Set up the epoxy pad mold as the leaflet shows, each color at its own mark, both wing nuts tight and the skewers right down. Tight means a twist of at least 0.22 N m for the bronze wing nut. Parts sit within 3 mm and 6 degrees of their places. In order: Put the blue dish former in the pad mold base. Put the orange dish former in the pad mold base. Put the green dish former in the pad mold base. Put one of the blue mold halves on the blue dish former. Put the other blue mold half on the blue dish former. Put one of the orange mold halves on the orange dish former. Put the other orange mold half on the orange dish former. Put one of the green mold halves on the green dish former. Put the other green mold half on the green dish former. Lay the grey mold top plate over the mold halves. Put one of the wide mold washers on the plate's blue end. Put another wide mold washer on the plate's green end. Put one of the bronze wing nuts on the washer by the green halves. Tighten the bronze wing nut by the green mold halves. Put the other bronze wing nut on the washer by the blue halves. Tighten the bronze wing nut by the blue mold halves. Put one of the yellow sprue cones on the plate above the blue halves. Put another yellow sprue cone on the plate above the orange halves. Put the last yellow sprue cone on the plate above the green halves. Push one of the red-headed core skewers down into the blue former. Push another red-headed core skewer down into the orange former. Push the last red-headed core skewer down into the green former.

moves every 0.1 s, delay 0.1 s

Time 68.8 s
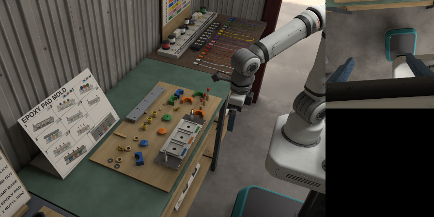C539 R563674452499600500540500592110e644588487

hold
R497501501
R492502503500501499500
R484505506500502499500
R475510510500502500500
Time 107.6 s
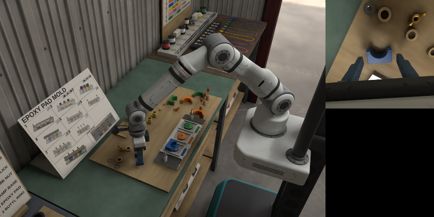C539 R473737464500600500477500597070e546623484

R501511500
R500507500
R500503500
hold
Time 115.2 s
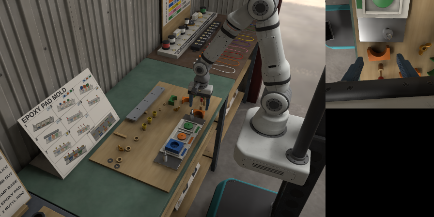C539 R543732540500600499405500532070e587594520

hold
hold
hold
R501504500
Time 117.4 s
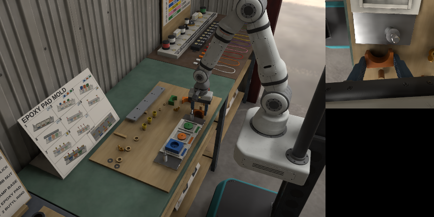C539 R543740540500600500405500532055e580597523

hold
R500500500
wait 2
R500493500
R499485499500501500500
R498472497500503500500
R497462492500507500500
R494457484500516500500
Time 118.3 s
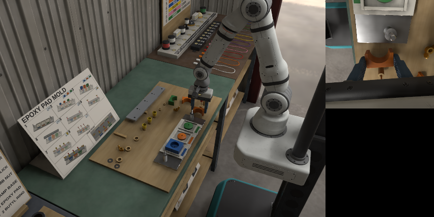C539 R543731540500600500406500534055e590593518

R491460476500524499500
R487472470499531499500
R485483466499534500500
R485492465500536500500
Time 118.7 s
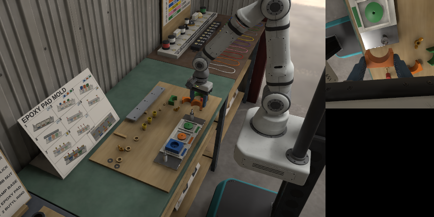C539 R539717529500600500425500566055e599590510

R485497464500536500500
R485500464499537500500
R485501465499537500500
R486501465500536500500
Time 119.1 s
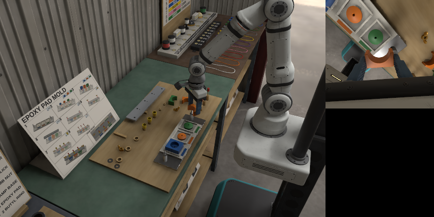C539 R533716514500600500467500595055e596590507

R485503464500536500500
R485509464499536500500
R485515466499535500500
R489524473500529500500
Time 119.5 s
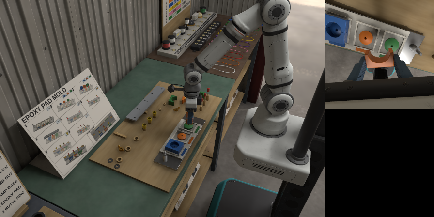C539 R527718499500600500518500598055e589592502

R492528480500521500500
R496525489499512501500
R498517496
hold
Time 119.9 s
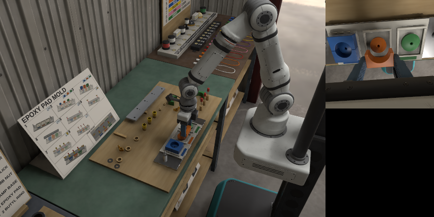C539 R524728492500600500543500590055e580596499

R500502500500500500500
hold
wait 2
R500502500
R500504500
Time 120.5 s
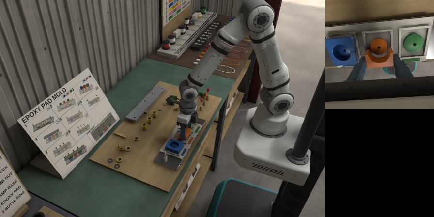C539 R524729492500600500543500590055e579596499

R501506499
R501505499
R500505500
R500504500
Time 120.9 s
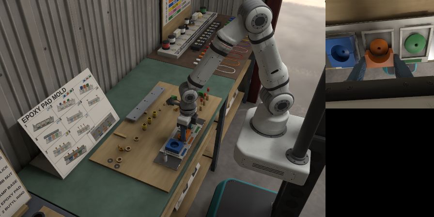C539 R524732492500600500543500590055e577597499

R500504500
R500504500
R500505500
hold
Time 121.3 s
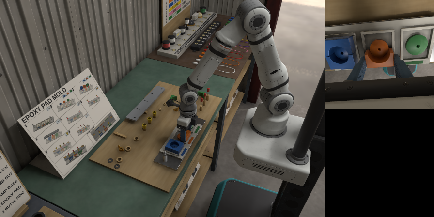C539 R524734492500600500543500590055e575598499

hold
R500500500500500500514
R500500500500500500507
hold
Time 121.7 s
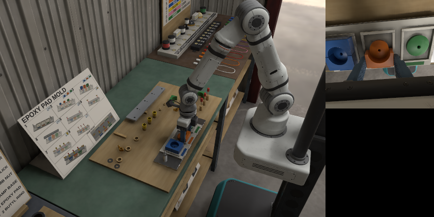C539 R524734492500600500543500590060e575598499

hold
hold
hold
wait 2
R501493500
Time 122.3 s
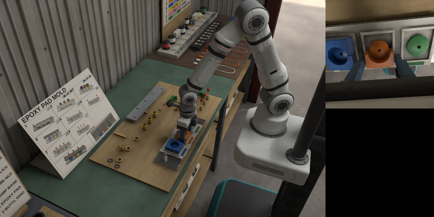C539 R524734492500600500543500590062e575598499

R501485502500501500500
R501475510500505500500
R502471522500510500500
R503476536500517500500
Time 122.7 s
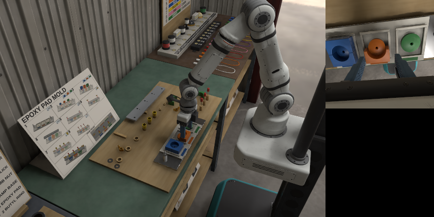C539 R524725496500600500549500587062e583595501

R504485546500522500508
R505494552501525499500
R505498553501525499500
R505500553501525500500
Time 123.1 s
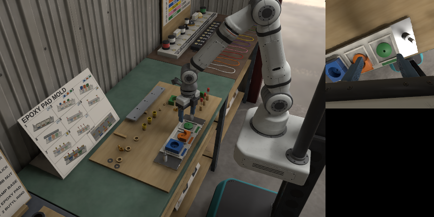C539 R526721519500600500578500563070e587593509

R505500553501525500500
R505501554501525500500
R505501554500526500500
R505501553500526500500
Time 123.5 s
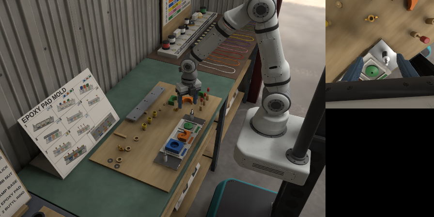C539 R528721538500600499594501535070e587594517

R505501553501525500500
R505506553501525499500
R505511551501524499500
R504520541501519500500
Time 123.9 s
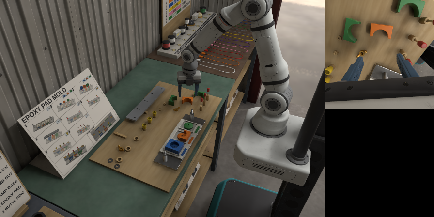C539 R530724562500600499600500497070e584597527

R503526529501513500500
R501524515501507500500
R500517506
R500508501500501500500
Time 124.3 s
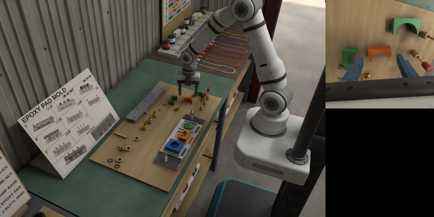C539 R530732568500600500599500488070e578601534

hold
hold
R500500500
R500501500
R500504499
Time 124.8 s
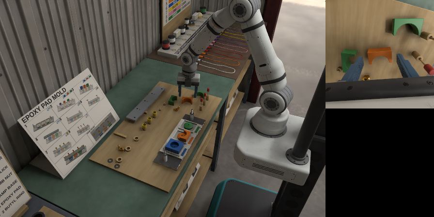C539 R530733568500600500599500487070e577602534

R501508499
R501512499
R501514500
R500511500
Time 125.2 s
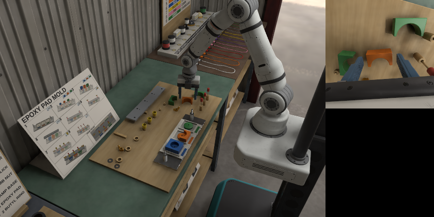C539 R531738568500600500599500487070e575604536

R500506499
R500503499
R500501500
hold
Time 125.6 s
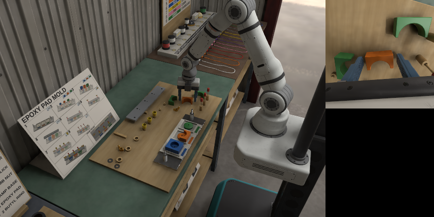C539 R531740568500600500599500487070e574605537

R500499500501500500480
hold
hold
hold
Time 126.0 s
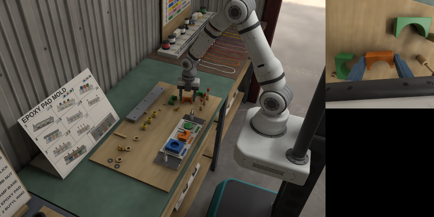C539 R530739568500600500599500487056e574605537

hold
hold
R501500500500500500494
hold
hold
R500500500
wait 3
R500493500
R499484499500499500500
R499470495500497500500
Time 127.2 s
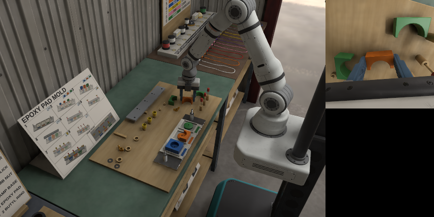C539 R530737568500600501599500488055e576603535

R498461489499494500500
R495459477499488500500
R491465465500482500500
R489478455500478500500
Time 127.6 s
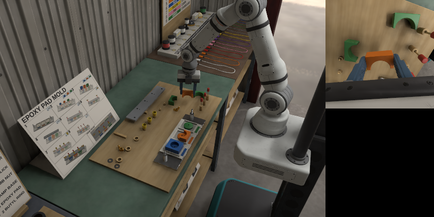C539 R529723561500600500600500500055e585596525

R488489449500475500500
R488497447499473500500
R488499447499473500500
R488500447499473500500
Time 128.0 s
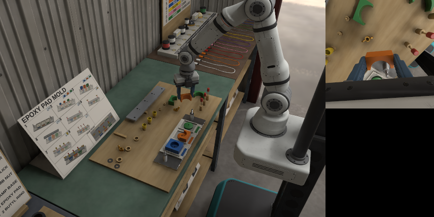C539 R524718540500600501594500535055e586594516

R487500447499473500500
R487501446499473500500
R487502446499473500500
R488505447499473500500
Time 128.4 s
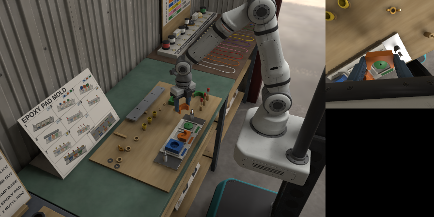C539 R519718515500600501570500571055e584594508

R488509449499474500500
R490518459499479500500
R493525471499485500500
R496524485
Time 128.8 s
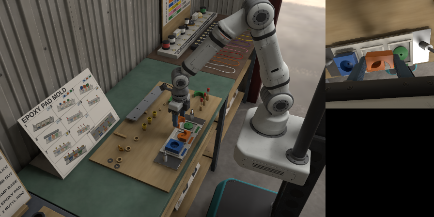C539 R515723499500600500547500588055e577597502

R499517495500497501500
R500509500
R500503500500500500500
hold
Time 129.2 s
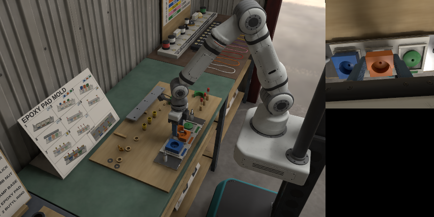C539 R515730497500600500543500590055e573599501

hold
hold
R501502500
R502504499
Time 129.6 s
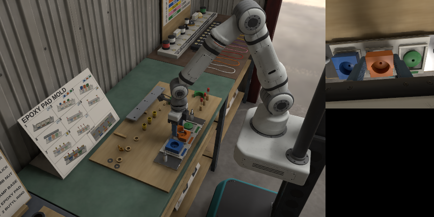C539 R515730496500600500543500590055e573599501

R502505499500501500500
R501505499
R500505500
R500505500
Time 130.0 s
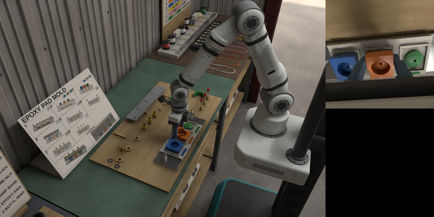C539 R515732496500600500544500590055e572600501

R500504500
R500504500
R500504500
R500503500
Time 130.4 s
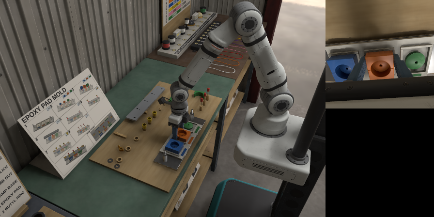C539 R515734496500600500544500590055e570601500

hold
hold
R500501500500500500514
R500501500500500500507
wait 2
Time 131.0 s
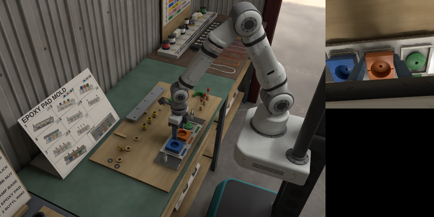C539 R515734496500600500544500590063e570601500

hold
hold
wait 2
R500493500
R500487503
